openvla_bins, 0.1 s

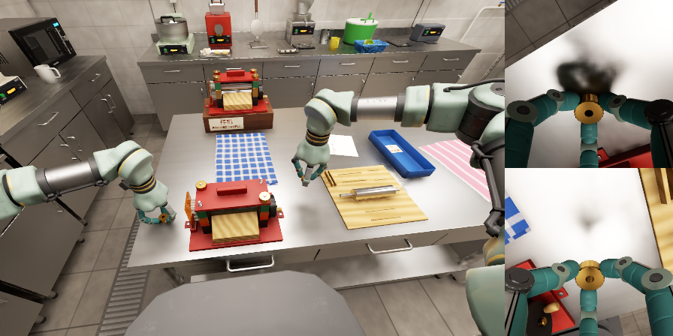R 172 31 645, 0 71 70, 68 51 -52, 23, tips 0 -19 145, 18 10 146, -17 9 146. L -281 153 631, 0 71 70, -15 -69 71, 23, tips 0 19 145, 16 -9 146, -18 -10 146. Base. Head -7 45. Camera 571, 0 -71 -71

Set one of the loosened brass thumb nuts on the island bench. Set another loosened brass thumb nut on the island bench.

128 137 137 129 129 129 15 128 128 128 128 128 128 128 128 128 128 128 128 128 128 128 15 128 128 128 128 128 128 128 128 128 128 128 128 128 128
